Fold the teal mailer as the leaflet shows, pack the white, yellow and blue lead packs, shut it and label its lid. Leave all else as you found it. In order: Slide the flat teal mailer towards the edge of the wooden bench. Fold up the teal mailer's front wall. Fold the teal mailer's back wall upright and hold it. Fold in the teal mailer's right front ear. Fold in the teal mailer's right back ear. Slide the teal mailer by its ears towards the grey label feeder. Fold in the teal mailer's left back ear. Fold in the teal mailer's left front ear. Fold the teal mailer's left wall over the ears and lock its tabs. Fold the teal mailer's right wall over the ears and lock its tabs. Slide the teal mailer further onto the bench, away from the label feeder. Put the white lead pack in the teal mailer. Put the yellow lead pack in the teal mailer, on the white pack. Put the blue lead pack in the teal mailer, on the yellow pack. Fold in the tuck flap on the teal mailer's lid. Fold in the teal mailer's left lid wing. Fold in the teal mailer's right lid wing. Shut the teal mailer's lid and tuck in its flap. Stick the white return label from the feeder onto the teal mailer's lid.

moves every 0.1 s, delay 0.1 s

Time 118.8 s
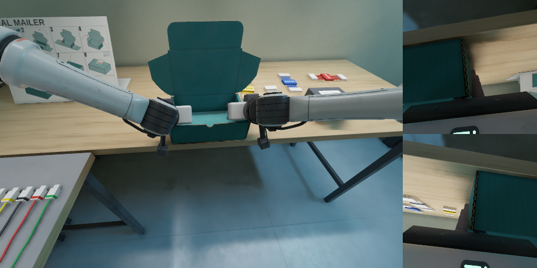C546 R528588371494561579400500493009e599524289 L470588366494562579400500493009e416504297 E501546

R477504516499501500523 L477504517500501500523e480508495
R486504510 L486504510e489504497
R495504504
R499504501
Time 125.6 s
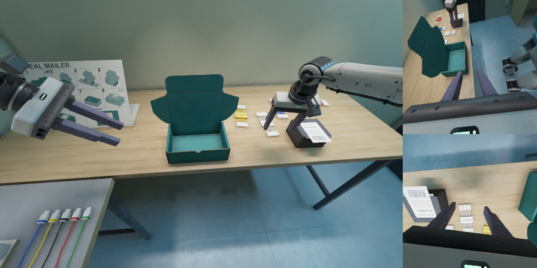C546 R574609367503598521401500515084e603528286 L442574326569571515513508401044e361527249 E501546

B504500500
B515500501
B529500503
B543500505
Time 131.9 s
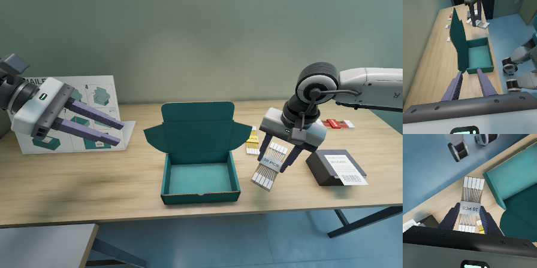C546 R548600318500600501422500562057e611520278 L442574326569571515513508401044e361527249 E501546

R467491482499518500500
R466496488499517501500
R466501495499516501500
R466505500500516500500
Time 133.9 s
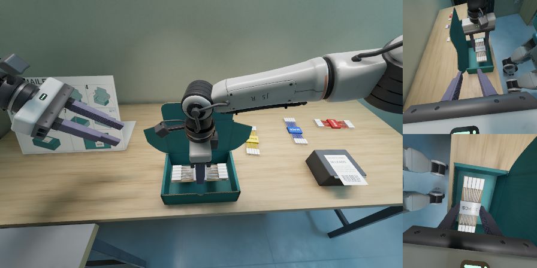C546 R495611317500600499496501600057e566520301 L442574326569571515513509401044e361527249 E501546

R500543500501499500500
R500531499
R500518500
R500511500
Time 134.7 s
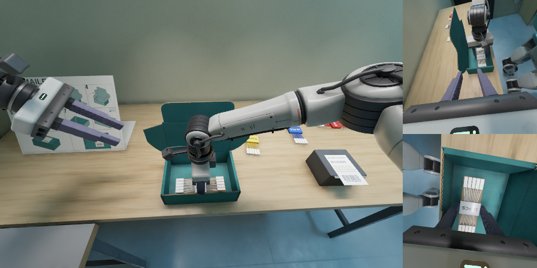C546 R496630317500600500495500600066e562531302 L442574326569571515513509401044e361527249 E501546

hold
hold
R500476500
R501453500500500500518
R503445500500499500500
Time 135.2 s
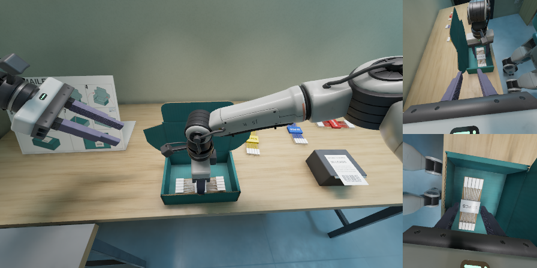C546 R495623317500600500495500600066e563529302 L442574326569571515513508401044e361527249 E501546

R507448500500497499500
R521456501501491499500
R536463501501485498500
R544467501501482497500
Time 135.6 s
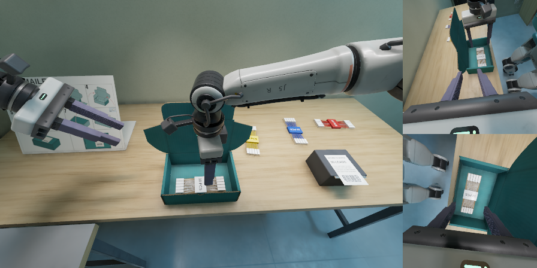C546 R502602317501600502486498599084e571517299 L442574326569571515513508401044e361527249 E501546

R545468502502481497500e538481482
R544468502502482497500
R543469502501482497500
R543475506501481497500
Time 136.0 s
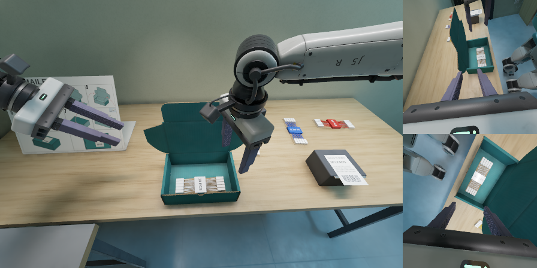C546 R522587318503600506459496591084e588509292 L442574326569571515513509401044e361527249 E501546

R543482511502482497500
R541493517502482497500
R540503523502482497500
R538512528502482497500e517511490
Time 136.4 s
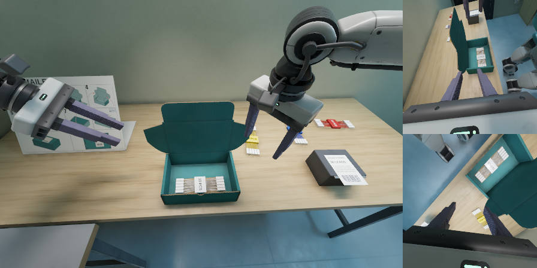C546 R540581323505599510435496576084e602509283 L442574326569571515513509401044e361528249 E501546

R535519532502481497500e512511493
R528522535502482497500
R521523537502483497500
R511524538503483497500
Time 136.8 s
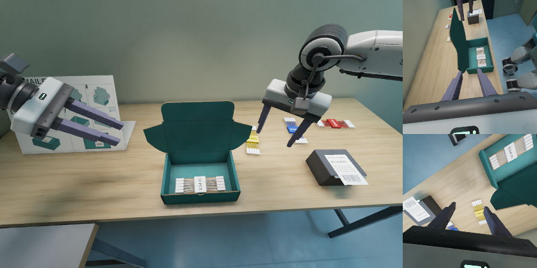C546 R554589338505599514416497555084e608515280 L442573326569571515513509401044e361527249 E501546

R503526539503484498500
R496527540502484498500
R493527540502484498500
R491527540503485498500
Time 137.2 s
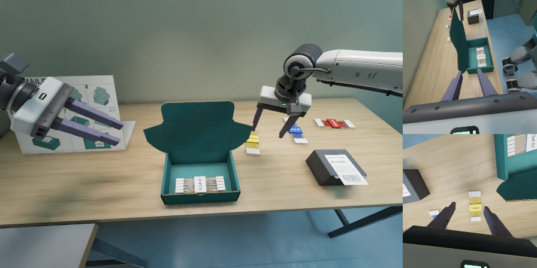C546 R556601355504598517405499532084e603521286 L442573326569571515513509401044e361527249 E501546

R492525537503486498500
R494515523502491499500
R496504508
hold
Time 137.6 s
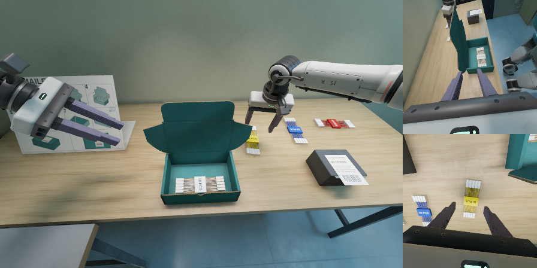C546 R554609367504598520401500517084e593528293 L442573326569571515513509401044e361527249 E501546

hold
hold
hold
R500521505500499500497
R500541509
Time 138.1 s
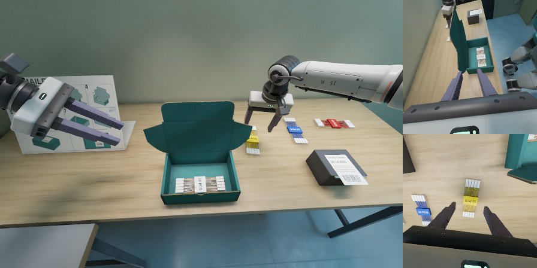C546 R553609367504598520401500517084e593528293 L442573326569571515513509401044e361527249 E501546

R500545509500499500500
R500535508501499500500
R500524505
R500514503e495506502
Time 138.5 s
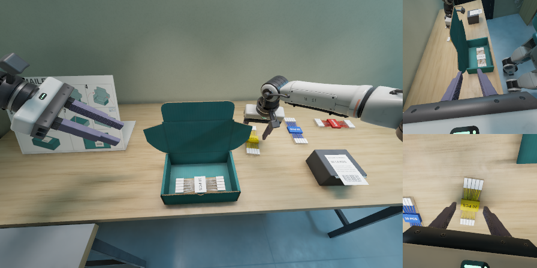C546 R553626371503598520401500515081e588538296 L442573326569571515513509401044e361527249 E501546

R501506502e498501501
Re500500500
hold
R500500500500500500497
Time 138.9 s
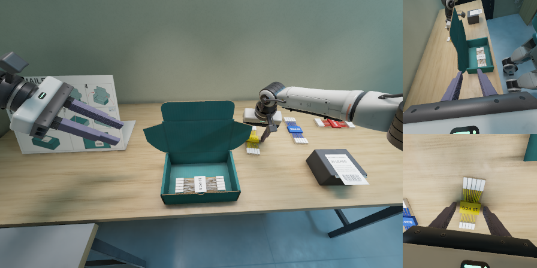C546 R553629372503598521401500515081e587539296 L442573326569571515513509401044e361527249 E501546

hold
hold
hold
R499500500500500500497
hold
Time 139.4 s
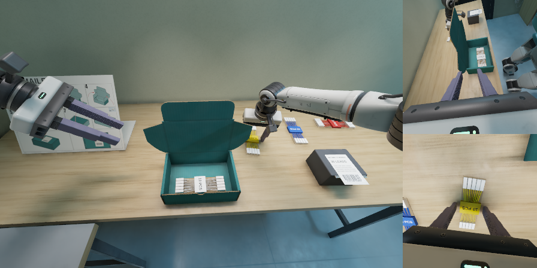C546 R554629372503598521401500515078e587539296 L442573326569571515513509401044e361527249 E501546

R500500500500500500497
hold
R500500500500500500497
hold
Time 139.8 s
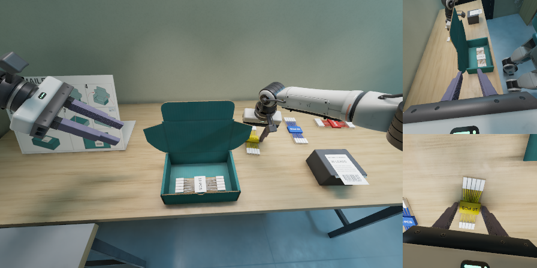C546 R553629372503598521401500515071e587539296 L442573326569571515513509401044e361527249 E501546

R500500500500500500497
hold
R500500500500500500497
hold
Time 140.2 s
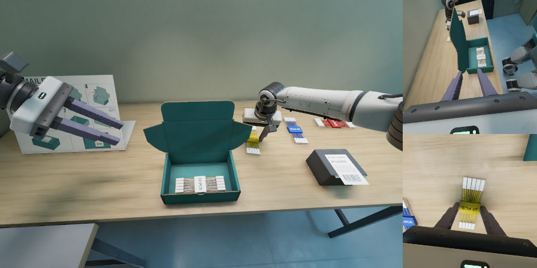C546 R553629372503598521401500515065e587539296 L442573326569571515513509401044e361527249 E501546

R500500500500500500497
hold
R500500500500500500497
hold
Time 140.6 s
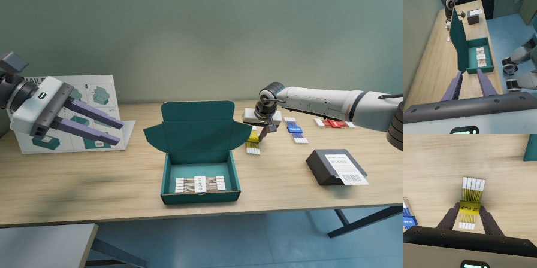C546 R553629372503598521401500515059e587539296 L442573326569571515513509401044e361527249 E501546

R500500500500500500497
hold
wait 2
R500481498
R501464493500501500500
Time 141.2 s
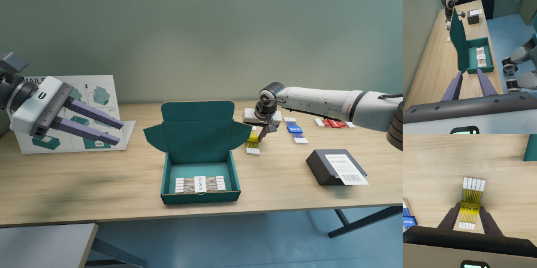C546 R553629371503598520401500515057e587539296 L442573326569571515513508401044e361527249 E501546

R503460479500507500500
R503468463500513500500
R504471455500515500500
R504472453499516500500e525477481
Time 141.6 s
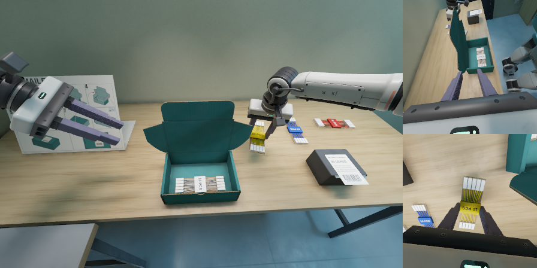C546 R554613360506598521404500527057e596529292 L442573326569571515513508401044e361527249 E501546

R504473452499516500500e522478481
R504474451499516500500e521482480
R504474452499516500500e518485481
R502474453499516500500e514486483
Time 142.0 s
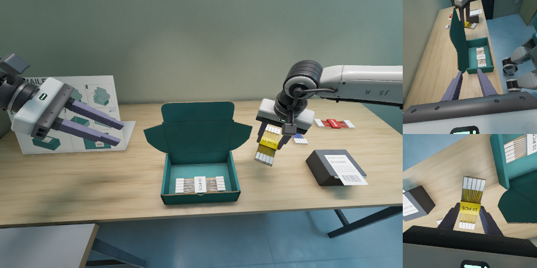C546 R556601339510598519413499549057e606520283 L442574326569571515513508401044e361527249 E501546

R496478459499516500500e506487490
R488485466498517500500
R478493475498517500500
R470499483499517500500
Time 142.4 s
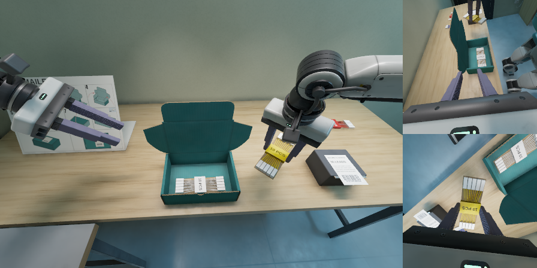C546 R552593323515598516428500569057e609515278 L442574326569571515513509401044e361527249 E501546

R462505490499517500500
R456509495500517501500
R454511497500516501500e456499526
R454511498500516500500
